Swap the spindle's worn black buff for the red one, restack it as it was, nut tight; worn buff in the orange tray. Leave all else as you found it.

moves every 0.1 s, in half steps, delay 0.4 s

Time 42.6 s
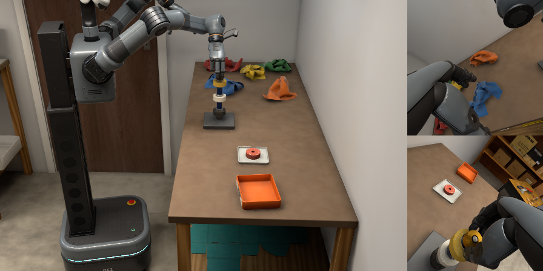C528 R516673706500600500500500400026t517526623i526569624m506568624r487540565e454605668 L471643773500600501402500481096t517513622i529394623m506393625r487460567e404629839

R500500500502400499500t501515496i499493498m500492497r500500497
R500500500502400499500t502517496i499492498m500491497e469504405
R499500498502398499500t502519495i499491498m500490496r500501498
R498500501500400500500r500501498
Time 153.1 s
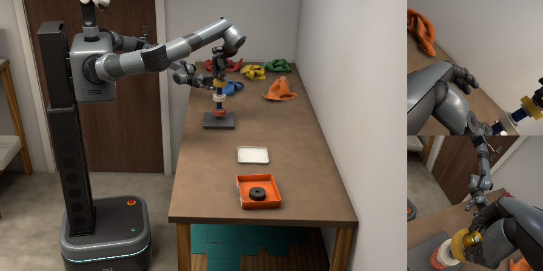C528 R516675706500600500467500594025t517526623i525567625m506568624r487540561e456628633 L507699743527500404404500473067t516496623i527411625m506411624r487459566e406682837

R500502500502586499500r500501499
R499502498502586499500
R499502498501588502500
R499502498500590500500e508480521
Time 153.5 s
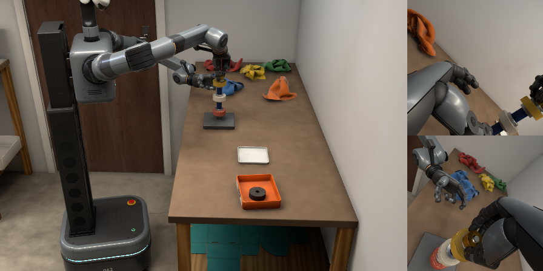C528 R516674706500600499535501594024t516527623i525567625m506568624r487541558e444623622 L507699743527500404404500473067t516496623i527411625m506411624r487459566e406682837

R499502498498592501500
R499502498498590501500
R499502498498578501500
R498502497500558500500e520480542
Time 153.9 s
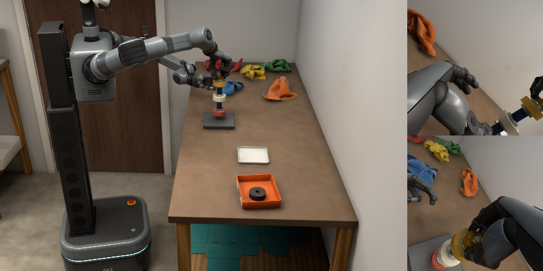C528 R516674706499600500585500552024t516527623i525567625m506568624r487542557e440620620 L507699743527500404404500473067t516496623i527411625m506411624r487459566e406682837

R498502497497530499500
R498502497498510501500
hold
Rt505524492m500487495r500501499
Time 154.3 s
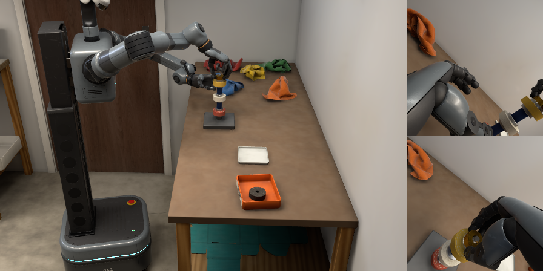C528 R516674706500600500600500490024t516527623i525567625m506568625r487542557e445615628 L507699744527500404404500473067t516496623i527411625m506411624r487459566e406682837

R498502497498506501500
R498502497498526501500
R498502497498548501500
R498502497499566503500
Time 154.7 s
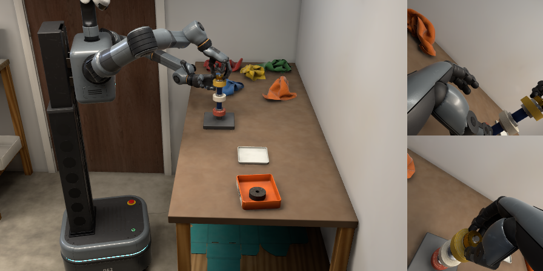C528 R516674706500600501597500477024t516527623i525567625m506568624r487542557e446613631 L507699744527500404404500473067t516496623i527411625m506411624r487459566e406682837

R499502498499578503500e527482572
R499502498498584501500
R498502497498584501500
R498502497499584503500e521498574
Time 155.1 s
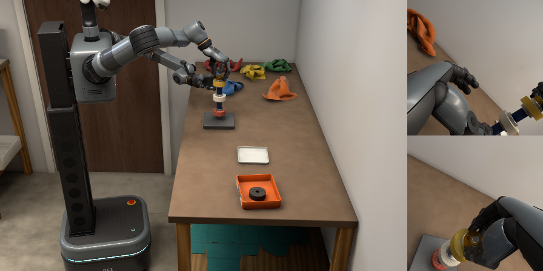C528 R516674706500600500591500459024t517527623i525567625m506568624r486543556e448612636 L507699743527500404404500473067t516496623i527411625m506411624r487459566e406682837

R496502498499578503500e508484579
R497502499499568503500e496478575
R497500499500552500500e494484560
R497500499500526500500
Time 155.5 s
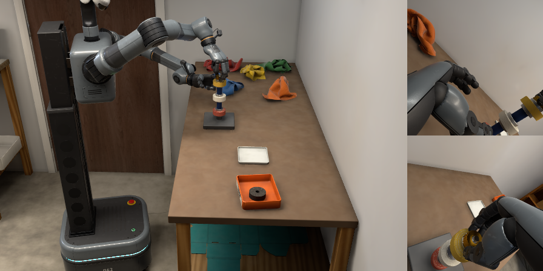C528 R516674706500600500551500414024t517526623i525567625m506567624r486543556e454610651 L507699744527500404404500473067t516496623i527411625m506411624r487459566e406682837

hold
hold
hold
R497500499501494502500t501517495i499490497m500493497
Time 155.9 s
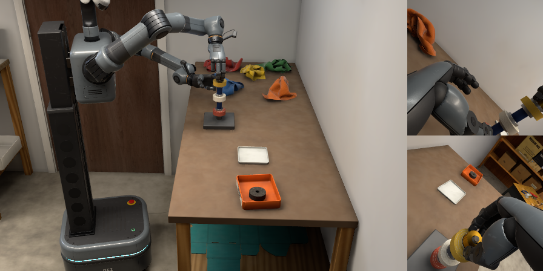C528 R516674706500600500502500400024t517526623i525567625m506567624r486543556e455607666 L507700743527500404404500473067t516496623i527411625m506411624r487459566e406682837

R496500498500486500500t500504499i500498499m500498499
R495500499500472500500t500499500i500501500m500501500
R496500500500456500500t500499500i500502500m500502500e487486470
R497500499500432500500t499499500i500502500m500503500
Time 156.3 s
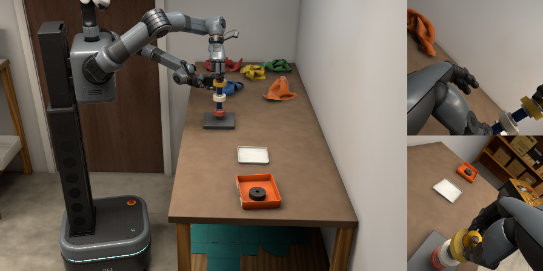C528 R516674706500600500500500400024t517526623i525567625m506567624r486543556e455607667 L507699743527500404404500473067t516496623i527411625m506411624r487459566e406682837

R499500498500412500500t499498500i500502500m500503500
R499500498500402500500t499494500i501507500m500507501r500499503e471494417
R498500501500402500500m500505501r500498506
R498498501502416499500i500504500m500504500r500498507
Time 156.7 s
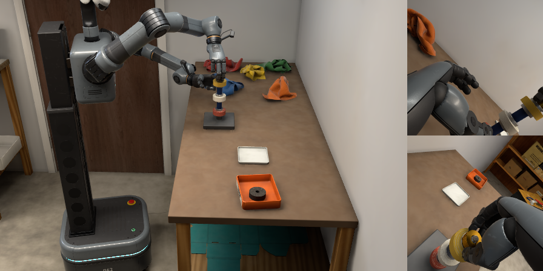C528 R516675706500600500526500403029t518524623i526569625m506568624r486543556e452604660 L507699743527500404404500473067t516496623i527411625m506411624r487459566e406682837

R498498501502432499500t500499500r500498507
R500500500502462499500m500501500r500499505
R500500500
R499498503500498500500
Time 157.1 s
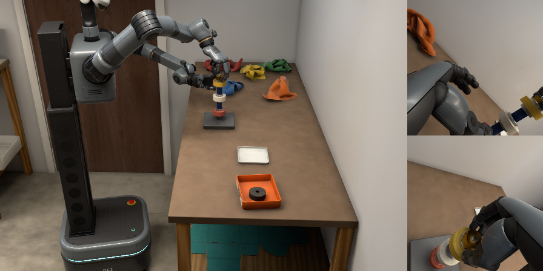C528 R516675706499600499578500437039t517519623i526575625m506574625r487542559e448604646 L507699743527501404404500473067t516496623i527411625m506411624r487459566e406682837

Rr500500501e496494505
R500500500
hold
hold
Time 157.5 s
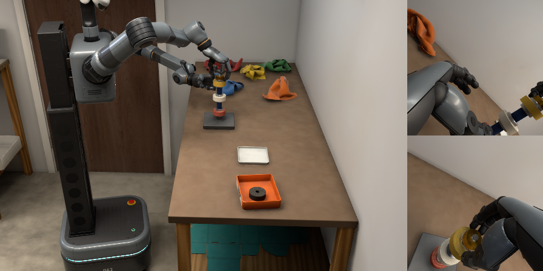C528 R516675706500600500594500465041t517518623i526576625m506575625r487540566e445607637 L507699743527501404404500473067t516496623i527411625m506411624r487459566e406682837

hold
Rt500505500i499494500m500495500
hold
Ri499494500m500495500
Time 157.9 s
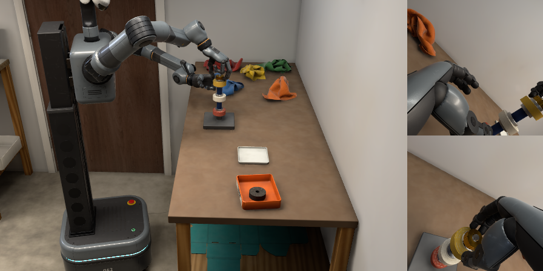C528 R515675706500600500594500465041t517518623i526576625m506575625r487540567e444606638 L507699743527500404404500473067t516496623i527411625m506411624r487459566e406682837

Rt500504500i499493500m500495500
Ri500498499m500495500
Rt500504500i500499499m500495500
Rt500501500m500500499
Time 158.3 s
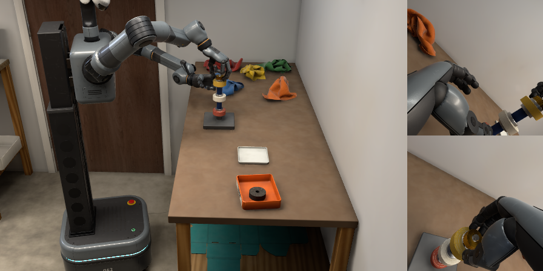C528 R516675706500600500594500465033t517522623i526571625m506571625r487540567e444606638 L507699743527500404404500473067t516496623i527411625m506411624r487459566e406682837

Rt501508498i499492499m500496498r500500499
Rt501515496i499487498m500492497r500500497
Rt501517495i499486497m500490496
R498498501500512500500t502518495i499486497m500490497r500500497
R497498499500532500500t502521494i499486496m500489496r500500497
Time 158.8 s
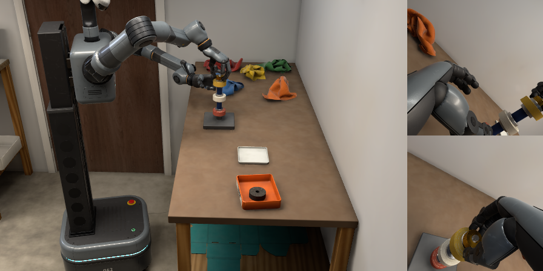C528 R516675706500600500594500465028t517525624i526570625m506569625r487540567e444606638 L507699743527501404404500473067t516496623i527411625m506411624r487459566e406682837

R499498498500548500500t503523492i499484495m500488495r500500497
R499500498500560500500r500500497
R496498498500550500500t507524493i499486496r500500497e514488550
R497498499500524500500t509524493
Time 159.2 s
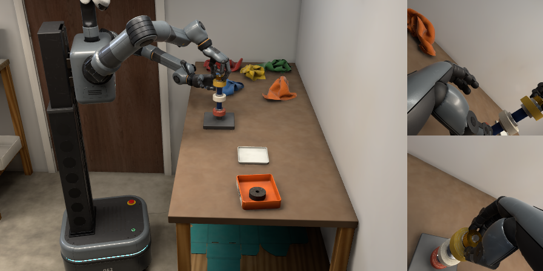C528 R516675706500600500589500455025t515526623i525568625m506567624r487540563e445605640 L507699743527501404404500473067t516496623i527411625m506411624r487459566e406682837

R497498499t511524493m500489496r500501498
hold
hold
Rt505512497i499492498m500495498
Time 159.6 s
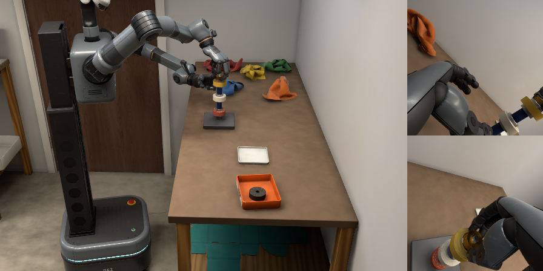C528 R516675706500600500572500430024t511527623i525567625m506567624r487540559e448604648 L507699743527500404404500473067t516496623i527411625m506411624r487459566e406682837

R498498501500500500500t499500500i500499500m500501500r500499501
Rt499499500i500501500
R500496500500504500500t500498500i500501500m500502500
R500488500t500498500i500502500m500502500
R498478501t500498500i500502500m500503500
R497472499t502492500i501509499m500509500r500500503
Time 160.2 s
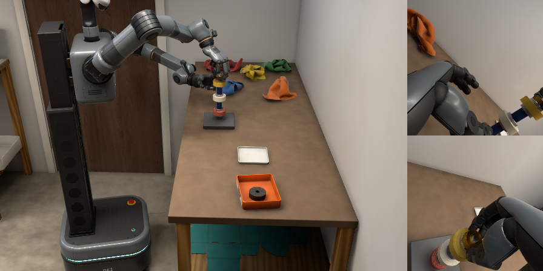C528 R516675706500600500571500430025t512526623i525568625m506567624r487541558e448603649 L507699743527500404404500473067t516496623i527411625m506411624r487459566e406682837

R498470497t504487500i501512499m500514500r500500505
R496468493501492502500t504483500i502516499m500517500r500500505
R494468485500482500500t503482500i502517500m500518500r500500505
R485468472500466500500t502484500i501515500m500515500
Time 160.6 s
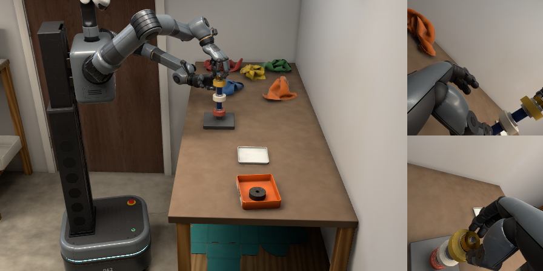C528 R516672706500600500570500429030t511523623i526570625m506569624r487540559e448603649 L507699743527500404404500473067t516496623i527411625m506411624r487459566e406682837

R477466458500450500500
R469464444500436500500t501495500e439526394
R464462435500430500500e428542387
R467466441500434500500e432552401
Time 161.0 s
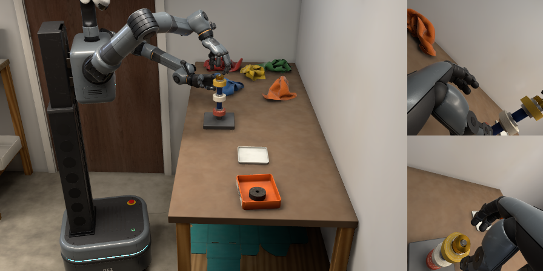C528 R515665704500600500575500434064t515507623i527587624m506587624r487540564e445602645 L507699744527500404404500473067t516496623i527411625m506411624r487459566e406682837

R472472449500444500500
R481480465500458500500
R488486477498474501500
R493492488498488501500
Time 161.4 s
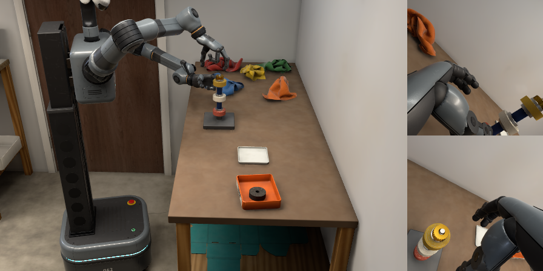C528 R509657693500600500596500474083t517497623i528596624m506597624r487540566e432608623 L507699743527501404404500473067t516496623i527411625m506411624r487459566e406682837

R496498498500496500500
hold
hold
hold
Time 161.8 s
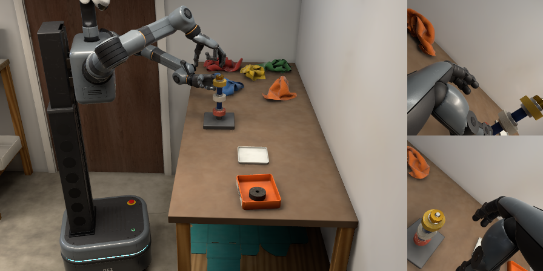C528 R504652684500600500600500506083t517497623i528596624m506597624r487540566e422617611 L507699743527501404404500473067t516496623i527411625m506411624r487459566e406682837

hold
hold
hold
hold
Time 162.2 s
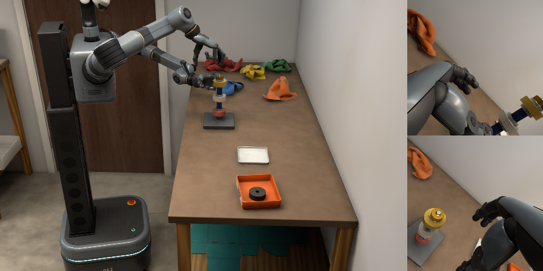C528 R504652684500600500600500508083t517497623i528596624m506597624r487540566e422618610 L507699743527500404404500473067t516496623i527411625m506411624r487459566e406682837

hold
hold
hold
hold
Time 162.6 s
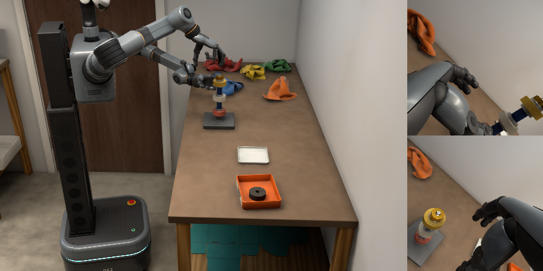C528 R504652684500600500600500508083t517497623i528596624m506597624r487540566e422618610 L507699743527500404404500473067t516496623i527411625m506411624r487459566e406682837

hold
hold
hold
hold
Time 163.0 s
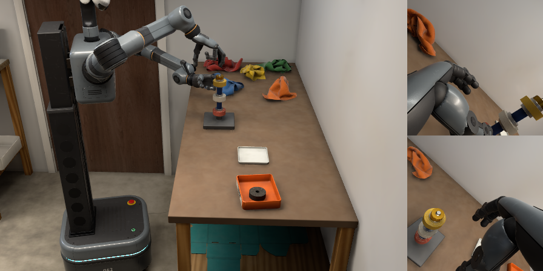C528 R504652684500600500600500508083t517497623i528596624m506597624r487540566e422618610 L507699743527500404404500473067t516496623i527411625m506411624r487459566e406682837

done
